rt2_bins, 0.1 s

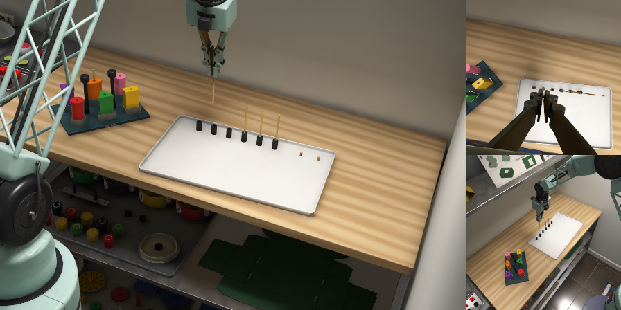R 876 -53 1094, 20 0 -98, 5 -100 1, 4. Base. Camera -692 -731 1987, 76 29 -57, 40 -91 7

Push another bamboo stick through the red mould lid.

0 121 145 132 128 128 131 255 128 128 128
